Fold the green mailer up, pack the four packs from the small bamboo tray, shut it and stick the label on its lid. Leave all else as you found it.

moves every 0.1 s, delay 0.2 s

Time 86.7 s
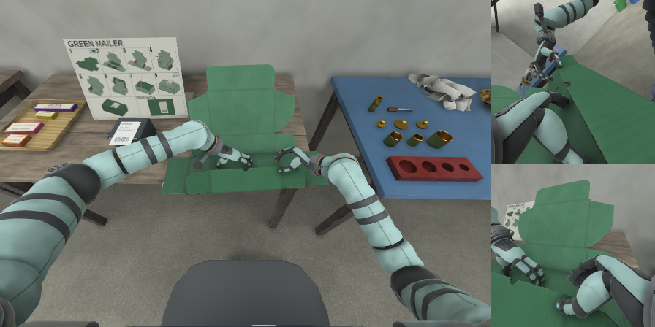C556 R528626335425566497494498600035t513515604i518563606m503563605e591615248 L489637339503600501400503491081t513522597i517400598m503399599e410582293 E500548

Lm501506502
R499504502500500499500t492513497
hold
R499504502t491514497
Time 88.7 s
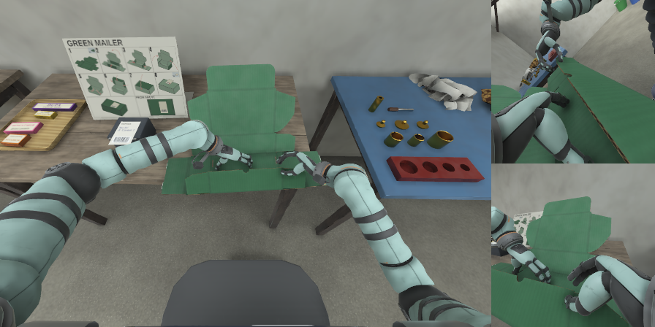C556 R529622327423563505494485599022t504528601i518563606m503563605e593616236 L489637338503600501400503491081t515522597i517400598m505399599e410582292 E500548

R509501484510500501500t502493502
R510503490501500499500t505492503
R510504495492500498500t507492503
R510506498485500497500t506493502
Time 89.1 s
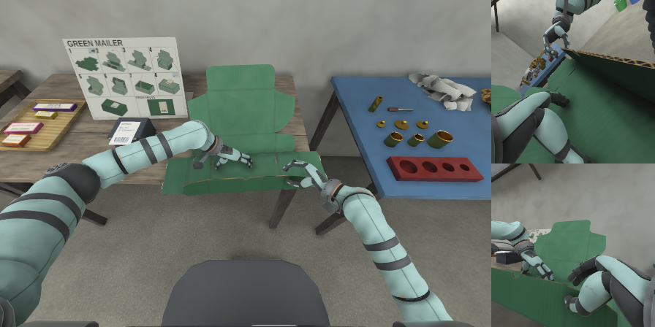C556 R532621319421558518495464593025t505525602i518563606m503563605e594615222 L489637338503600501400503491081t514522597i517400598m504399599e410582292 E500548

R511507499483500495500 Lm500506502
R512506500483500495500t502498500
R512506500483501496500
R512507501483501496500
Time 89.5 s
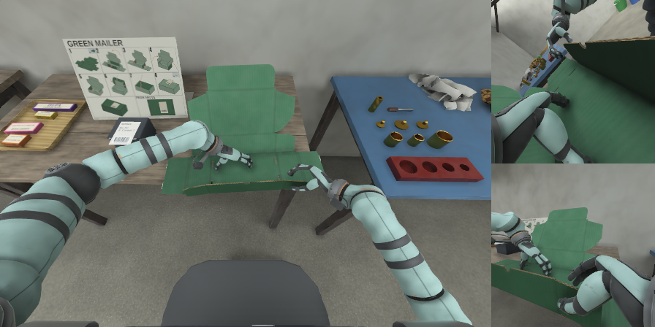C556 R537624317424565507493482598033t512517605i518563606m503563605e600612224 L489637338503600501400503491081t514522597i517400598m504399599e410582292 E500548

R511507501483500495500
R510506500484500495500e512489518
R506503500490500497500e506494511
R502500500 Lm499505503
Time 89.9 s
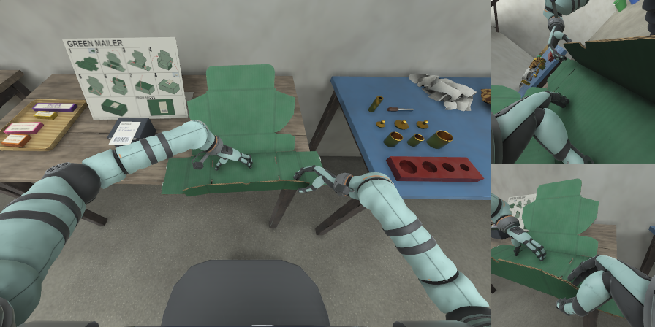C556 R542627316428569492494505600034t513516605i518563606m503563605e607607232 L489637338503600501400503491081t514522597i517400598m504399598e410582292 E500548

hold
hold
R498497516
R495495533500499500500
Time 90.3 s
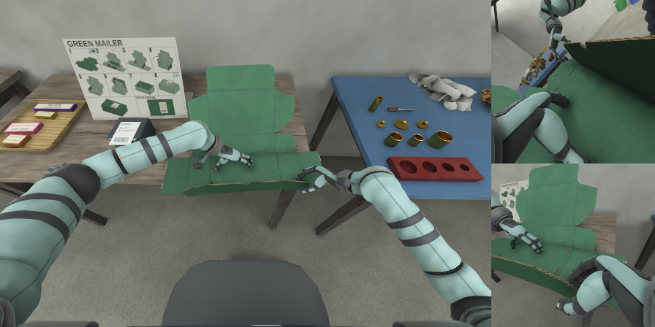C556 R545628316430570483494517598034t513516605i518563606m503563605e609605235 L489637338503600501400503492081t514522597i517400598m504399599e410582292 E500548

R489498537
R483501533
R474504525
R467504516e475511520 Lt502495503
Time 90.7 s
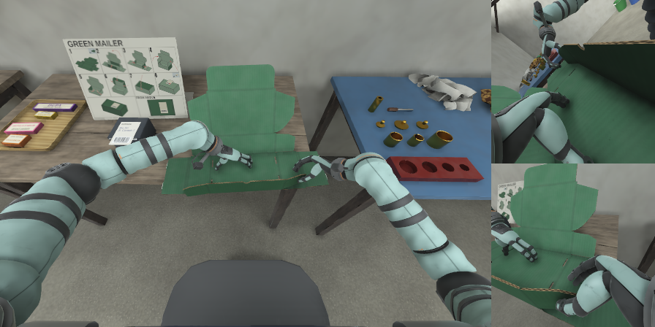C556 R542628327430569482493518598035t512515605i518563606m503563605e606605246 L488637338503600501400503492081t514522597i517400598m504399599e410582292 E500548

R464502503e476512510
R464500491t501503500
R468500479
R475501474t502501500
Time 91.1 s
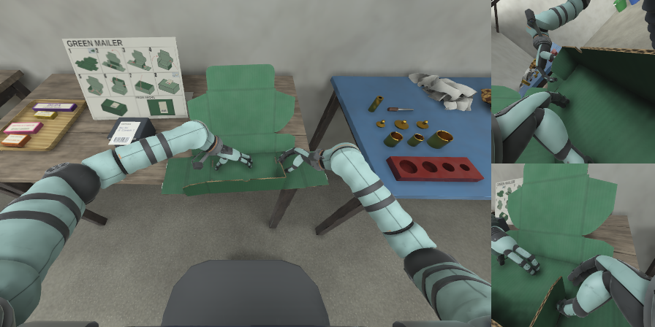C556 R529629334430569482493518598035t512515605i518563606m503563605e597609255 L489637338503600501400503492081t514522597i517400598m503400599e410582292 E500548

R487500482 Lt501495502
R496500494
Lt501495502
R502498502
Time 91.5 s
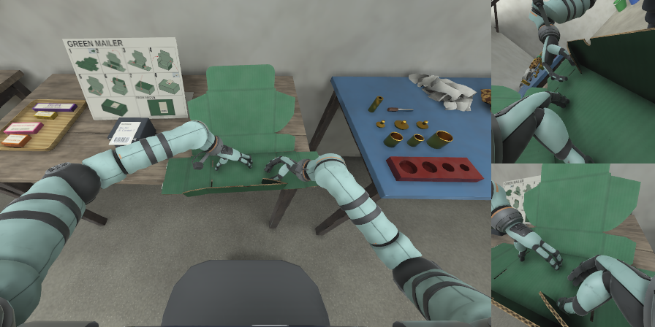C556 R519630326430570483493517598032t513518605i518563606m503563605e593613251 L489637338503600501400503492081t514522597i517400598m503399599e410582292 E500548

R514493513t500498500 Lt500495502
R527489523t500498499 Lm500505502
R536491518t499498499 Lm500505502
R542494510t499499500e520489497
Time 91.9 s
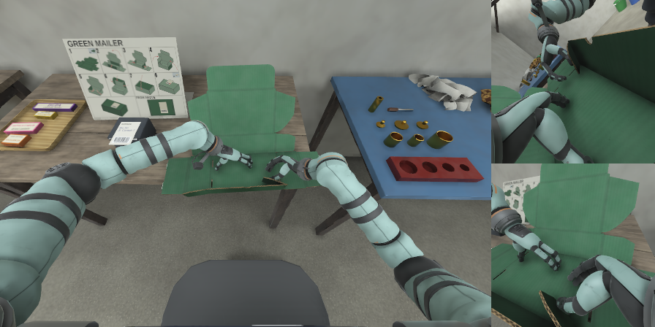C556 R522629328430570483493517598033t514517605i518563606m503563605e594611253 L489637338503600501400503492081t514522597i517400598m503399599e410582292 E500548

R543495511500501503500 Lt501495503
R541496518500501506500
R537497525500501507500
R532497530499502508500
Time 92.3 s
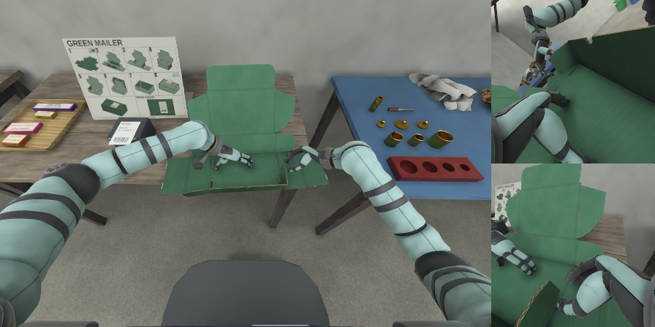C556 R539626335429568483493517598035t513516604i518563606m503563605e603606253 L489637338503600501400503491081t514522597i517400598m503399598e410582292 E500548

R523499536499502508500
R512502541500502507500
R504503545500502506500
R500504542500501505500
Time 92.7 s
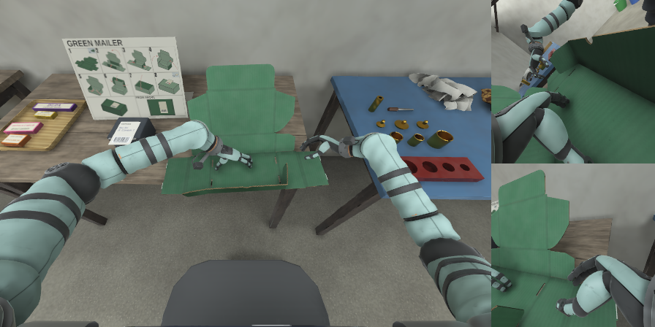C556 R553624348421559484493518598035t513516604i518563606m503563605e603602260 L489637338503600501400503491081t514522597i517400598m503400598e410582292 E500548

R498502525500501502500
R498500508 Lt500495503
Lm499504503
hold
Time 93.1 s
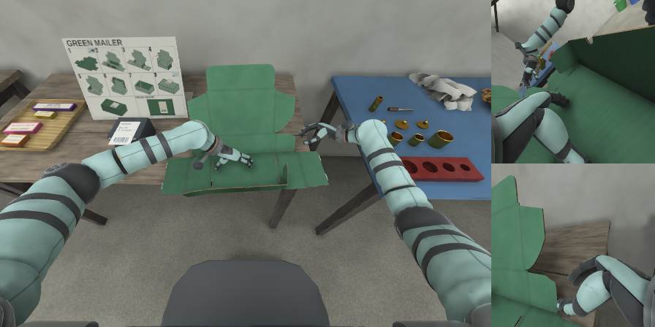C556 R554626364416552485493517598035t513516604i518563606m503563605e594598275 L489637338503600501400503491081t514522597i517400598m504400598e410581291 E500548

Lt500494503
Lt499494502
R491500499
R477499498
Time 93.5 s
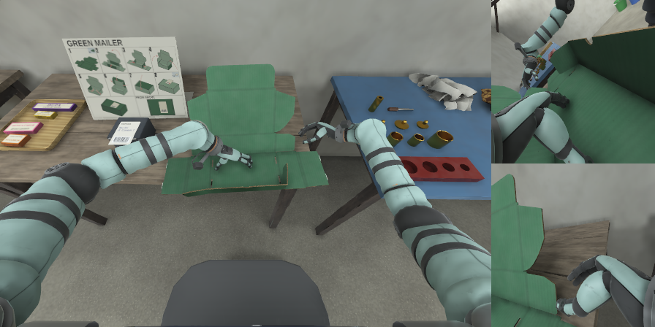C556 R554626365416552485493517598035t513516604i518563606m503563605e594598275 L489637338503600501400503491081t513522597i517400598m503400599e410582292 E500548

R471498493e492509495 Lm500504502
R476496484500500499500e498511488
R484495475500499497500
R492495468500499495500
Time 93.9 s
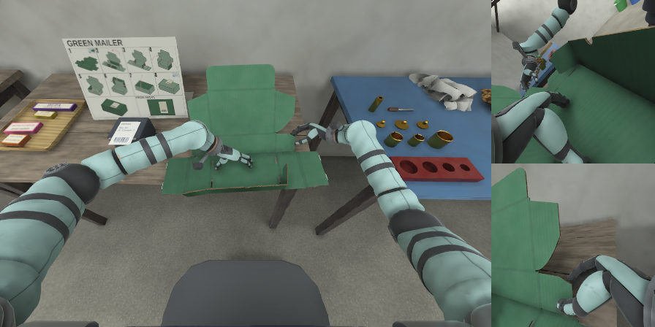C556 R545626362416553485494517598035t513516604i518563606m503563605e592600274 L489637338503600501400503491081t513522597i517400598m503399599e410582291 E500548

R492495467500498493500 Lm500504502
R485497469500497489500
R477499475501498489500i500497499
R470500484502498492500
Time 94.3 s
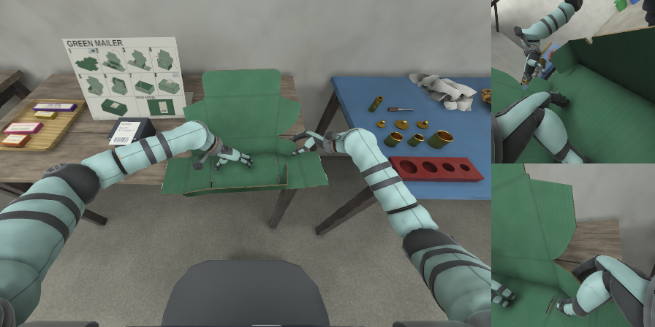C556 R540624349423561484494517598036t513516604i518565606m503563605e598603264 L488637338503600501400503491081t513522597i517400598m503399599e409582292 E500548

R466501493503498495500
R465503502505499498500i500498500e477511506
R468506509505499500500e473512508 Lt500495503
R472510516505500501500e473508510
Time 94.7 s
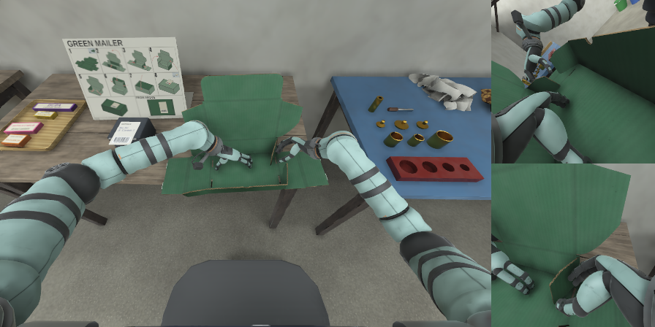C556 R527625343430570486494513599034t513516604i518562605m503563605e597605263 L489637338503600501400503491081t513522597i517400598m503399599e410582292 E500548

R480510515504500501500i500501500 Lt501495503
R491505507502500500500i500501500
hold
Lt500495502m500504501
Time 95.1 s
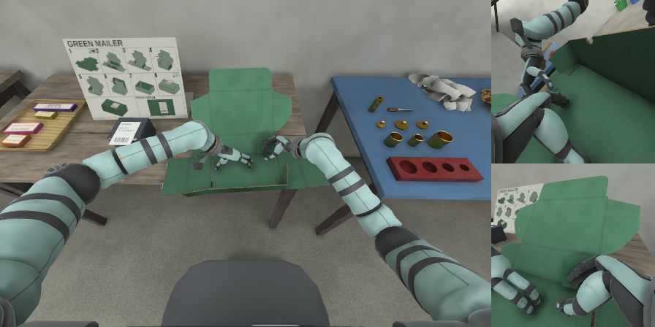C556 R517629349430570490493507599034t513516604i518561605m503562605e586609266 L489637338503600501400503491081t514522597i517400598m504399599e410582292 E500548

Ri500501500m501501500
hold
R506495497498500500500
R517487491494500500500 Lm500504503
